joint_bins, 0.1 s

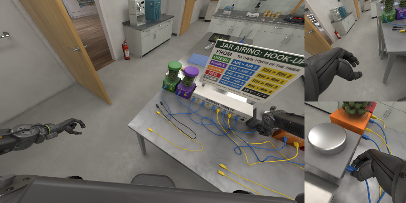R joints 77 68 -121 59 78 -45 141, 463 -644 46, 48 6 -87, -51 -79 -34, 7, tips 9 30 103, 19 50 105, 4 50 105, -9 35 47, -18 35 43. L joints 30 109 -77 122 -32 1 144, 333 402 140, 4 -37 -93, -100 -8 0, 21, tips 12 -22 105, 20 -56 106, 5 -56 105, -8 -34 56, -18 -33 50. Torso joints 837. Base. Head 4 50. Camera 125 7 653, 64 4 -77, 7 -100 0

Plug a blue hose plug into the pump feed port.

129 130 128 131 126 127 129 0 127 122 130 128 131 129 128 131 129 128 128 128 128 128 128 129 128 127 128 128 128 128 67 128 128 128 128 128 128 128 128 128 128 128 128 128 128 128 128 128 128 128 128 128
